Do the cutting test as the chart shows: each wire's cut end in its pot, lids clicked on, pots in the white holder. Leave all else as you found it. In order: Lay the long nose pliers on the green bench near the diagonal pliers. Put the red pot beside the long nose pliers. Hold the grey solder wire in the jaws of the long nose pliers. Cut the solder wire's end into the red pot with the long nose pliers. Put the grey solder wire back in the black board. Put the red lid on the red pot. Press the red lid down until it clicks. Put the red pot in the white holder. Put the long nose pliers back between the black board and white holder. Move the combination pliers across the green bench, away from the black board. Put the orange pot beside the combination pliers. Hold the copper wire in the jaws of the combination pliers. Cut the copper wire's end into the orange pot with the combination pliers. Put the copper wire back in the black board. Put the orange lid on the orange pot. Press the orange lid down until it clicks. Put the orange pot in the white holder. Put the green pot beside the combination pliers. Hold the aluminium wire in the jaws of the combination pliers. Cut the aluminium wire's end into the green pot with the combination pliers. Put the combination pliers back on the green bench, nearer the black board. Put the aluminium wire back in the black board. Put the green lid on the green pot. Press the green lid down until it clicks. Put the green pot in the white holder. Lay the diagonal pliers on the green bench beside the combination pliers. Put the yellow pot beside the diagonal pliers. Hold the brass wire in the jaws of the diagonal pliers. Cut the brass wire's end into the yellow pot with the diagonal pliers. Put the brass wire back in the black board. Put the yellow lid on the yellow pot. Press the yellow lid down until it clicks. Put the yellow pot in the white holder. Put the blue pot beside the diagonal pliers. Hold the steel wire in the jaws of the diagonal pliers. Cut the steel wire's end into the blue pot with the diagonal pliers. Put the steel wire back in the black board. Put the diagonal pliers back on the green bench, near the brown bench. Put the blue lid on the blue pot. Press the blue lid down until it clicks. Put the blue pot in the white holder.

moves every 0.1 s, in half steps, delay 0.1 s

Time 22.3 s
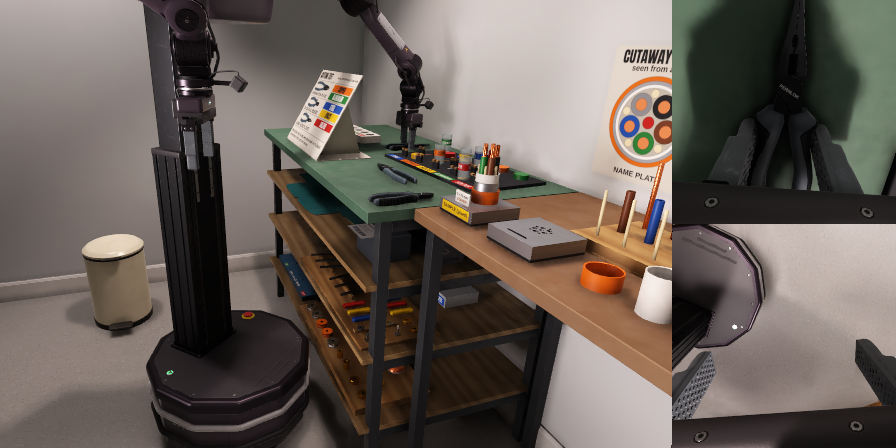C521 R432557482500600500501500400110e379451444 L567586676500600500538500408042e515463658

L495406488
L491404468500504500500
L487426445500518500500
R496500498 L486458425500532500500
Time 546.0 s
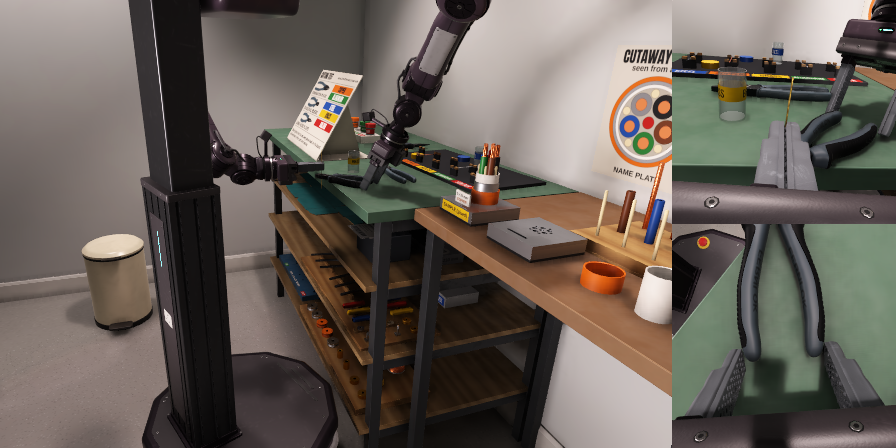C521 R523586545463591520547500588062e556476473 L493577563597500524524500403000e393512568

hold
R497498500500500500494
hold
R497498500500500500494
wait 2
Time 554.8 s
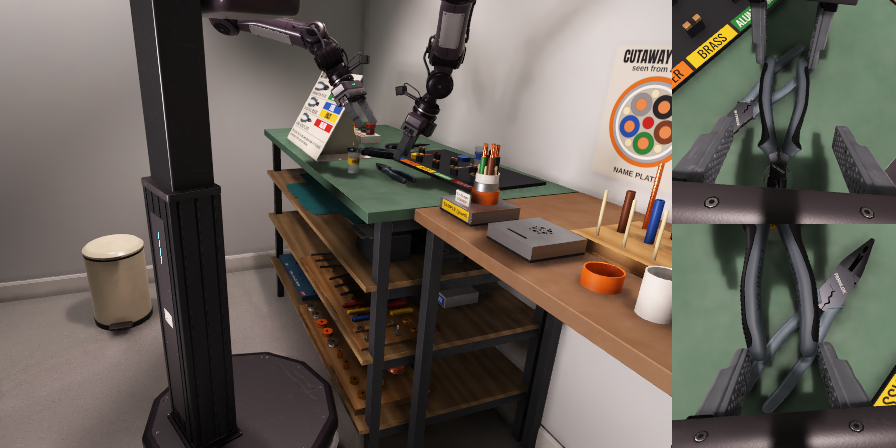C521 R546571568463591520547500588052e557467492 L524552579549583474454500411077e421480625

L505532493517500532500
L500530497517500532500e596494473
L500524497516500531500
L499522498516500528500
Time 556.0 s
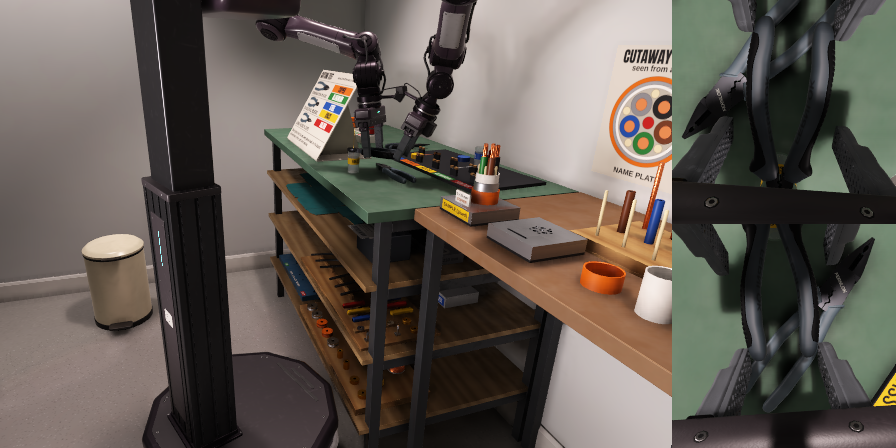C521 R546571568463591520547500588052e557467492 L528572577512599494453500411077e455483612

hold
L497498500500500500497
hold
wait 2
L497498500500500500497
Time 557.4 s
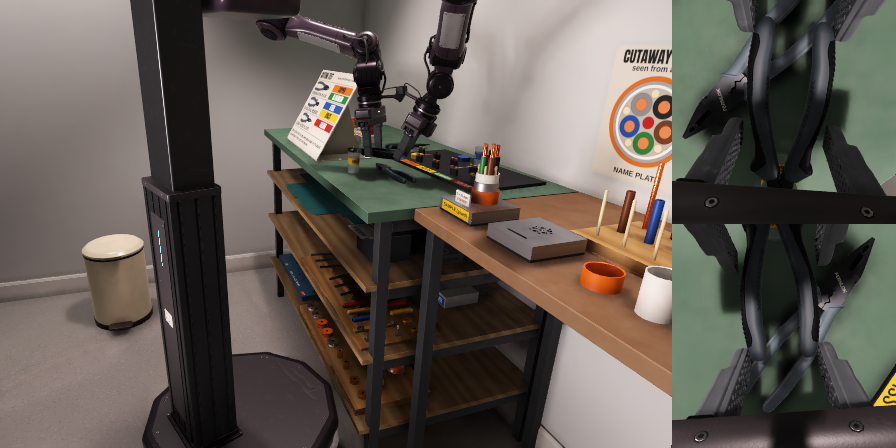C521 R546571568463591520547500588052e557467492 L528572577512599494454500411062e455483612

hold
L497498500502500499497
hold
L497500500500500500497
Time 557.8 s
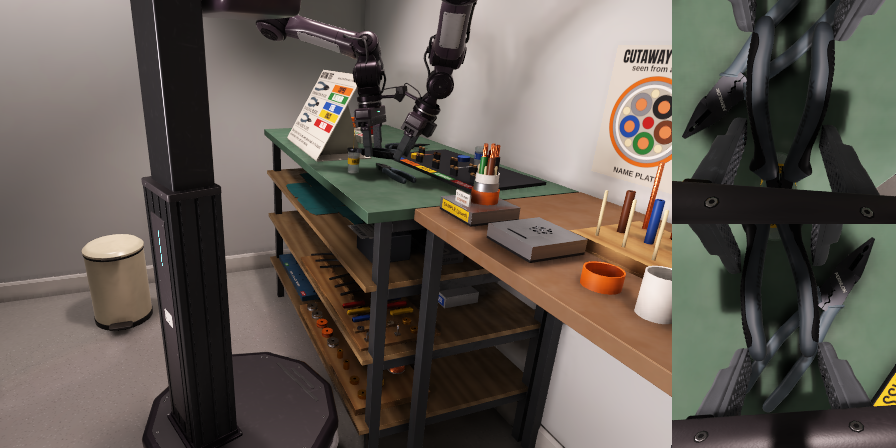C521 R546571568463591520547500588052e557467492 L528572577512599494453500411056e455483612

hold
L499498498499500498497
hold
L499498498500500500497
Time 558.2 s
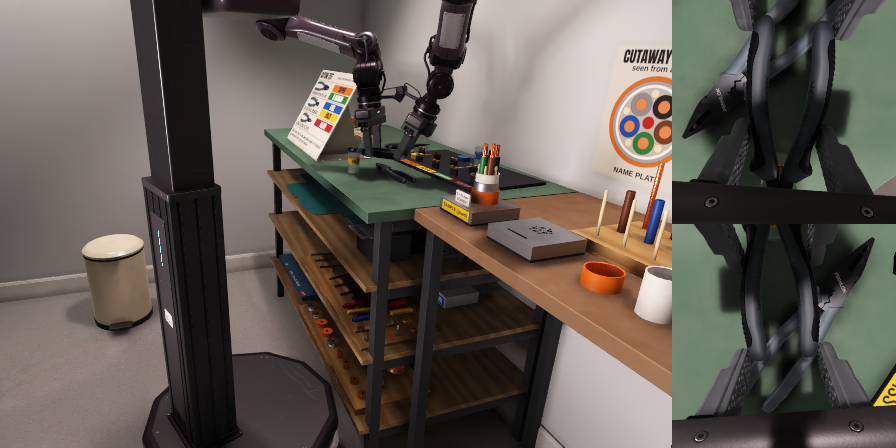C521 R546571568463591520547500588052e557467492 L528572577512599494453500411051e455483612

hold
hold
hold
R497498500500500500490 L497498500500500500490
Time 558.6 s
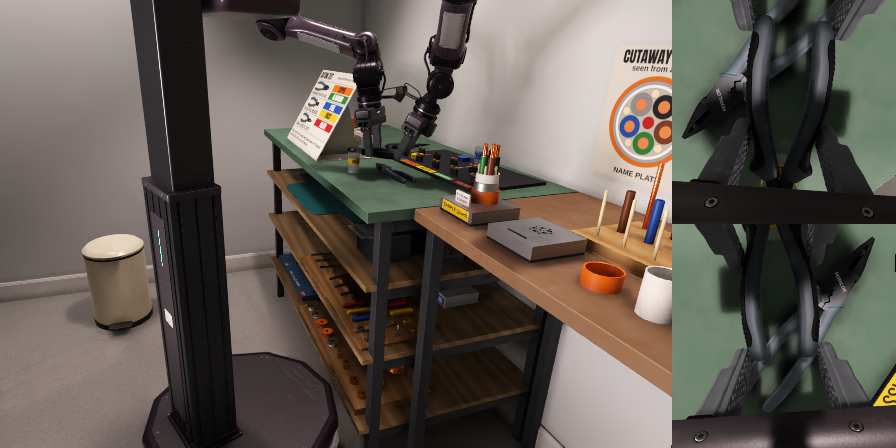C521 R546571568463591520547500588052e557467492 L528572577512599494453500411051e455483612

L497498500500500500490
R499498498500500500490 L497498500500500500490
R499498498500500500490 L499498498500500500490
R499498498502500499490 L497498500500500500490
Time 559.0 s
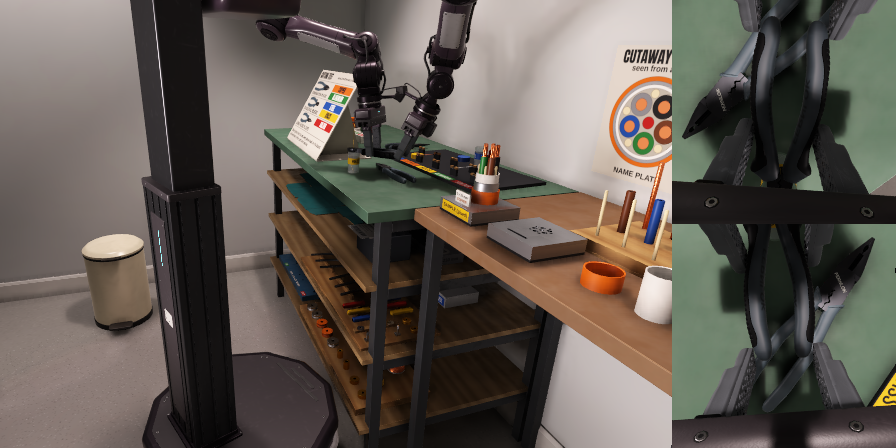C521 R546571568462591520547500588044e556467492 L528572577512599494454500411046e455483612

hold
R496498498
R496498498500500500500
hold
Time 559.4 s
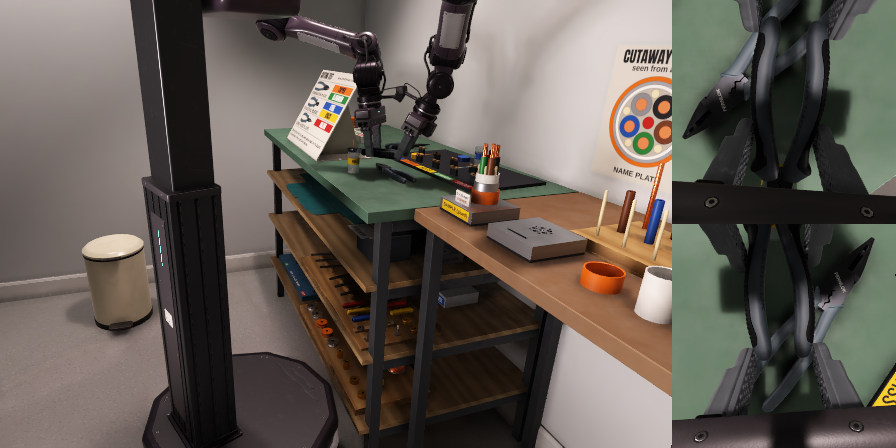C521 R546571568463591520547500588044e557467492 L528572577512599494453500412046e455483612

hold
hold
hold
R499498498500500500504 L499498498500500500504
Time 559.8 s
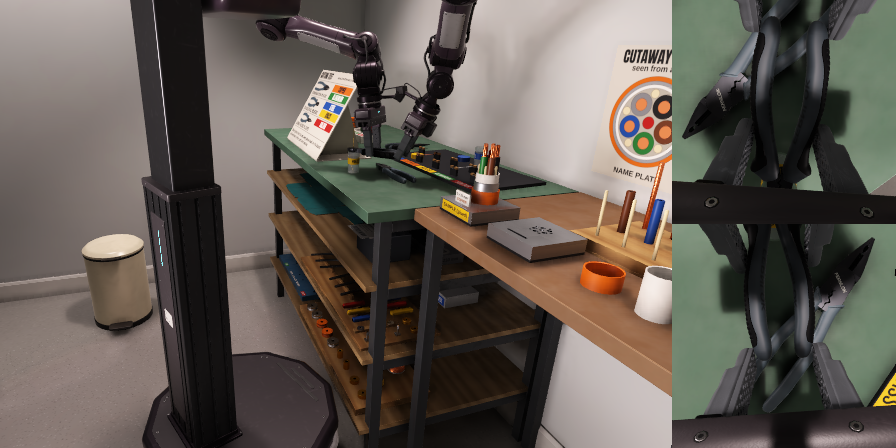C521 R546571568463591520547500588044e557467492 L528572577512599494453500412046e455483612

R499500498 L499500498
hold
hold
hold
hold
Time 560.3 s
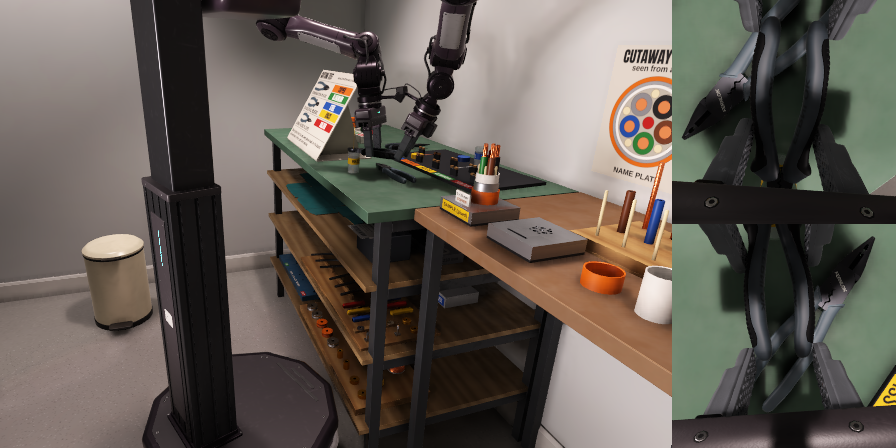C521 R546571568462591520547500588044e556467492 L528572577512599494453500412046e455483612

hold
L497498500499500498523
hold
hold
hold
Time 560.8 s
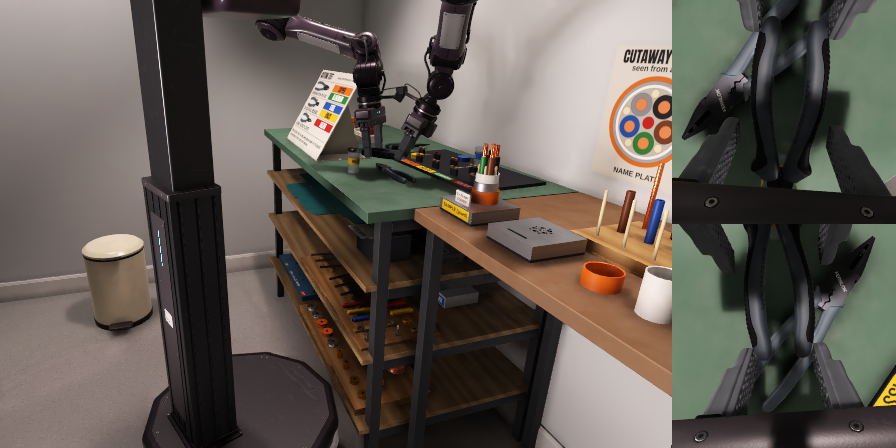C521 R546571568462591520547500588044e556467492 L528572577512599493453500412069e455483612

hold
hold
L493482501
L487450503
L487436506498500494500
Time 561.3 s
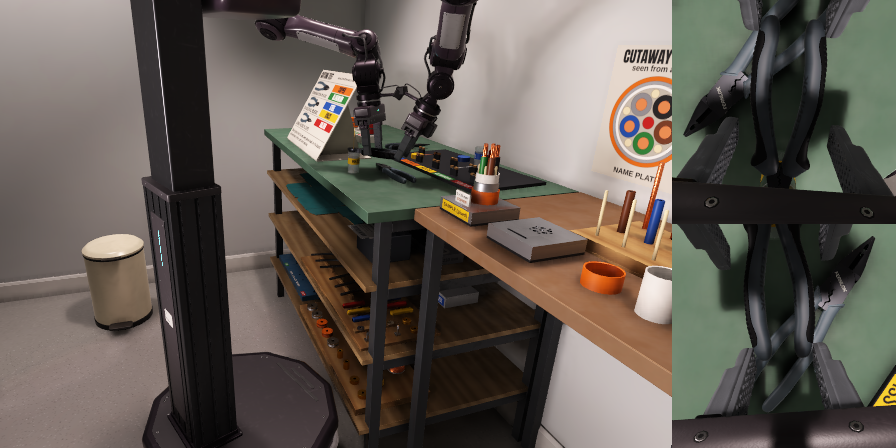C521 R546571568462591520547500588044e556467492 L527569577512599493453500412069e454483613

L488448505491500484500
L491460502486500475500
L491466502484500469500
L491470502483500468500
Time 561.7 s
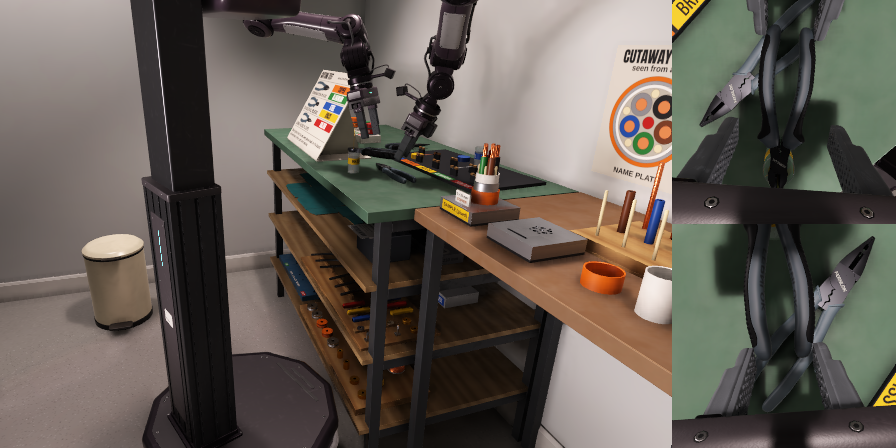C521 R546571568462591520547500588044e556467492 L526558578526596486453500412069e444480620

L491472502483500468500
L490474503483500468500
L481478506483500468500
L475484511483500468500e413486509
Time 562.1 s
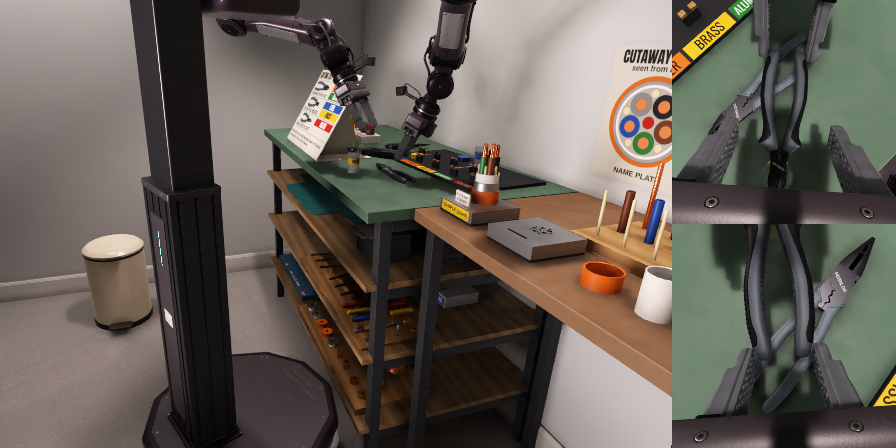C521 R546571568462591520547500588044e556467492 L524553579548584475453500412069e424480625

L472492514483500468500
L472498514483500468500
L475502511483500468500
L480506507484496469500
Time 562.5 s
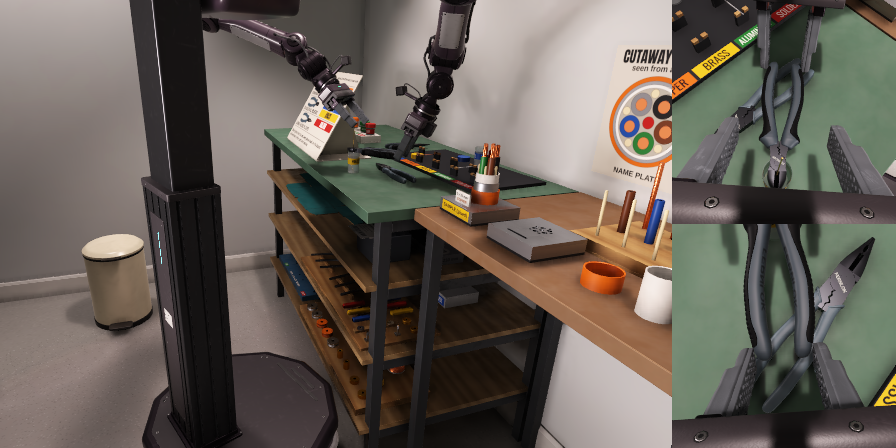C521 R546571568463591520547500588044e556468492 L518551583567566465453500412069e405477626

L487510503485488471500
L493512501488482474500
L497514503492476478500
L502514499493472480500
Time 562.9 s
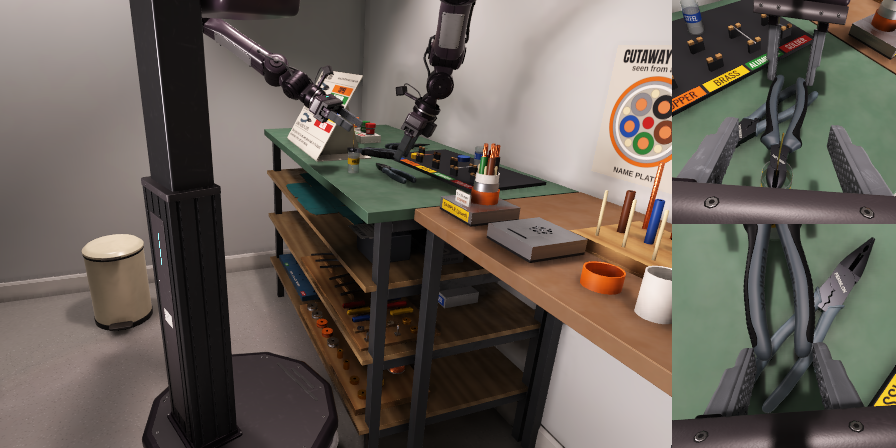C521 R546571568462591520547500588044e556468492 L515554584582546466462500407069e396479622

L502514499495470478500
L502514499495470478500
L502514499496470477500
L502514499497470479500
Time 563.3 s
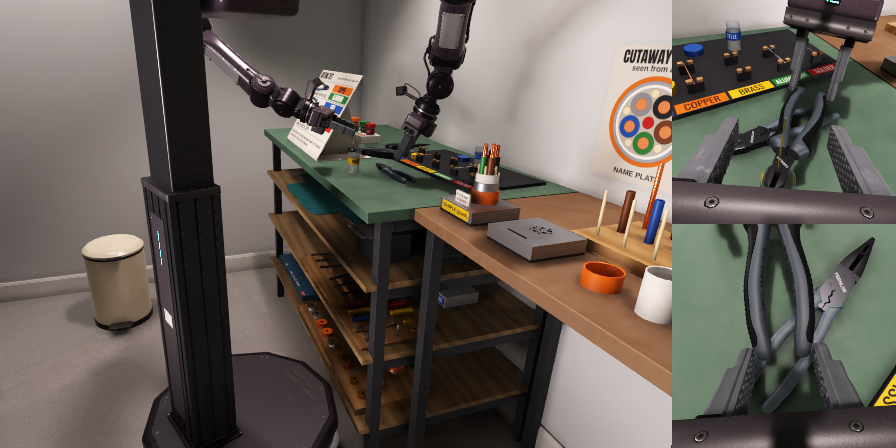C521 R546571568462591520547500588044e556468492 L516557584594531484484500401069e393488615

L500514500499470477500
L500514500499470477500
L500514500502470477500
L498512501503470479500
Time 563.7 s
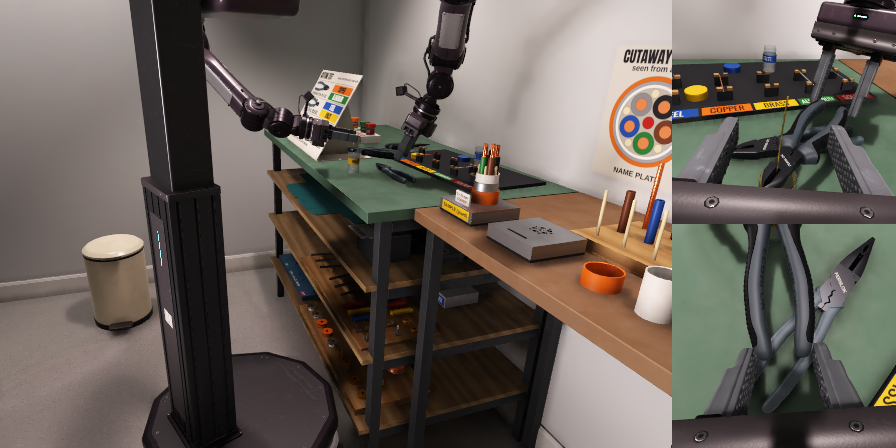C521 R546571568462591520547500588044e556468492 L516561585599514506506500400069e394499603

L496510501503472479500e527546430
L496506501504478483500e527534445
L499502498
L499500498500496497500
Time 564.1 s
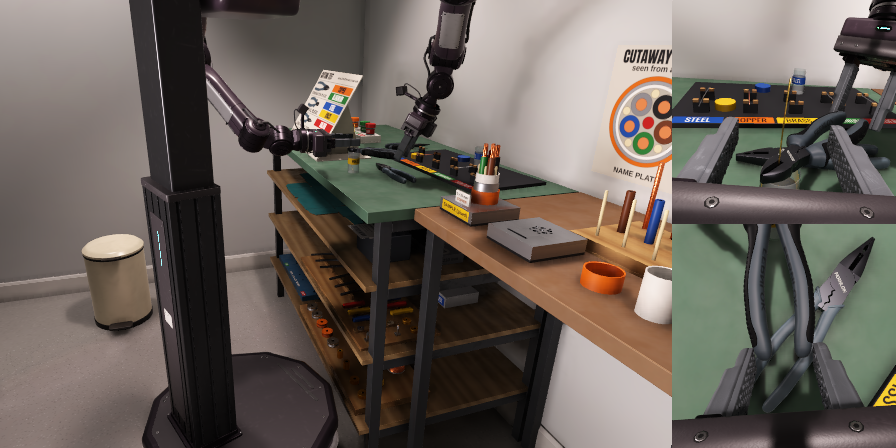C521 R546571568462591520547500588044e556467492 L515563585597501524524500403069e398509589

hold
hold
L498498501501502502460
L498498501501502502460
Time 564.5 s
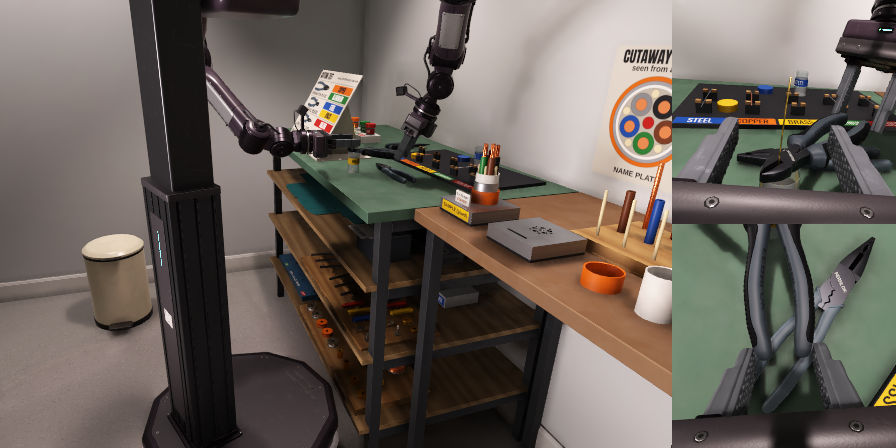C521 R546571568462591520547500588044e556468492 L515563585597500525525500403069e399510587

L499498498501500502460
hold
hold
L499500498502500499460
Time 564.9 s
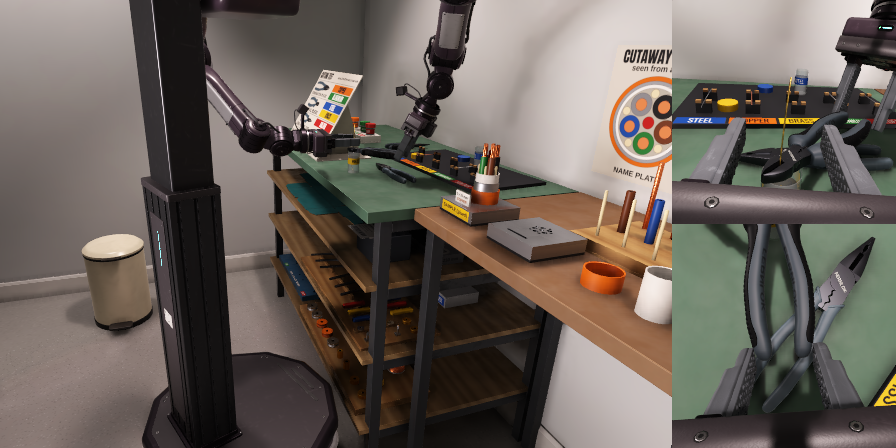C521 R546571568462591520547500588044e556468492 L515563585597501525525501403051e399509588

L499500498500500500468
hold
hold
hold
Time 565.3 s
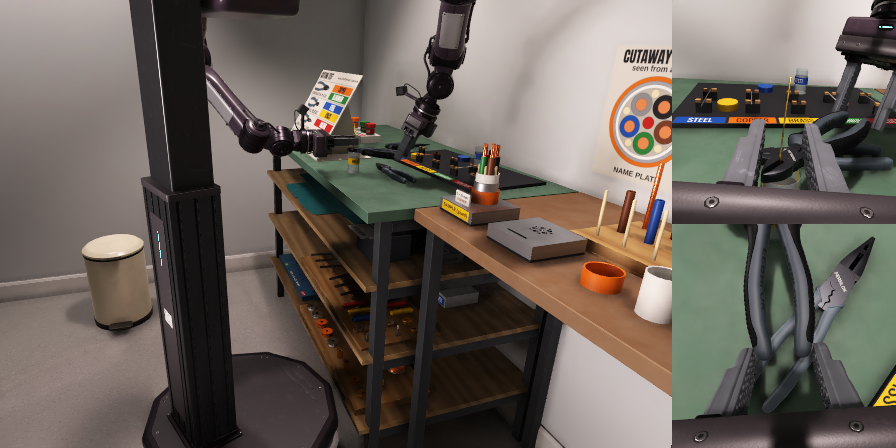C521 R546571568462591520547500588044e556467492 L516563585597501525525501403021e399509588

hold
hold
L499498498502500499497
hold
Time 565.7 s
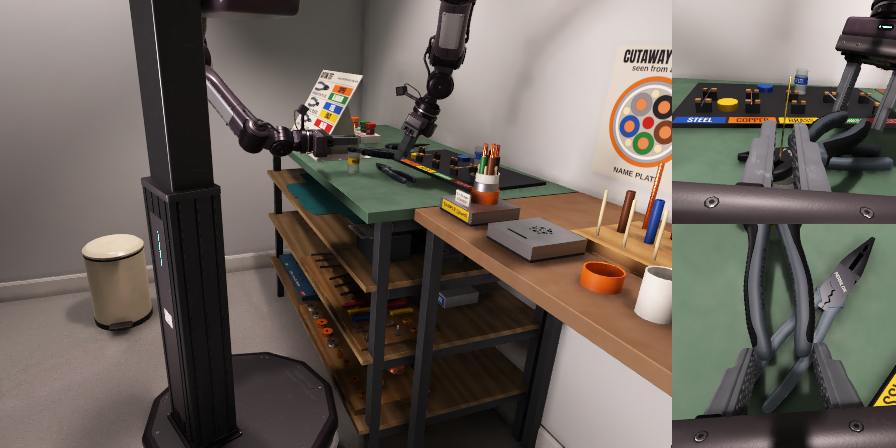C521 R546571568462591520547500588044e556467492 L515563585597501525524501403008e399509588

L499498498500500500497
hold
hold
hold
